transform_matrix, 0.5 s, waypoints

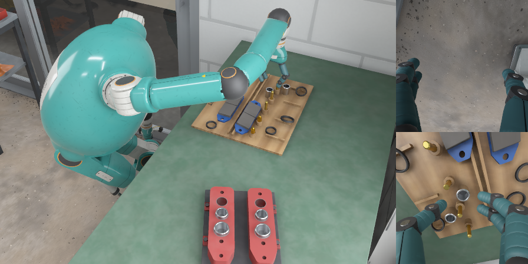R 583 -76 935, 1 1 -100, -68 73 0, 48, tips 0 -33 146, 12 33 147, -12 32 147. L 85 354 217, 0 1 -100, 0 -100 -1, 126, tips 0 75 145, 12 -74 147, -12 -74 147. Base. Camera 242 -1273 1812, 5 73 -68, 100 -7 0
right matrix: -0.731 -0.682 0.010 0.583 -0.682 0.731 0.005 -0.076 -0.011 -0.003 -1.000 0.935; gripper: 0.048; thumb: 0.000 -0.033 0.146; index: 0.012 0.033 0.147; middle: -0.012 0.032 0.147
left matrix: 1.000 -0.001 -0.002 0.085 -0.001 -1.000 0.005 0.354 -0.002 -0.005 -1.000 0.217; gripper: 0.126; thumb: 0.000 0.075 0.145; index: 0.012 -0.074 0.147; middle: -0.012 -0.074 0.147
base: 0.000 0.000 0.000

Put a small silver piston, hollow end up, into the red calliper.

right matrix: -0.731 -0.682 0.009 0.584 -0.682 0.731 0.005 -0.074 -0.010 -0.003 -1.000 0.896; gripper: 0.028; thumb: 0.000 -0.023 0.146; index: 0.012 0.023 0.147; middle: -0.012 0.020 0.147
left matrix: 1.000 0.001 0.001 0.084 0.001 -1.000 0.000 0.354 0.001 0.000 -1.000 0.217
